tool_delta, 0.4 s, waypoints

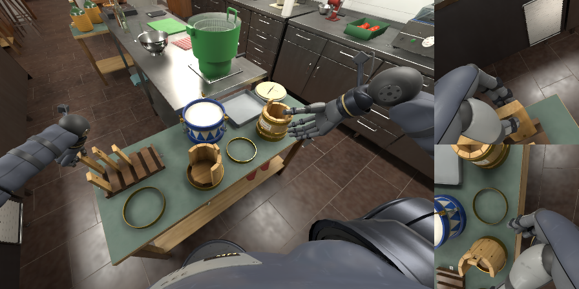R 222 352 357, -87 45 19, 48 83 27, 96, tips 15 -12 123, 21 106 124, 4 106 125, -13 107 122, -28 104 102. L -551 547 350, -12 95 30, 83 -7 56, 12, tips 15 -32 124, 23 -60 125, 6 -59 126, -10 -40 60, -21 -39 54. Base. Head -14 53. Camera 1528, 0 80 60, 100 0 0

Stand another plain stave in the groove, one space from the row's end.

R500500499i500500500m500500500r500500500l500500500 L537509388500500500488t503478492i499510497m499511495r500499497l500499498 B500500500
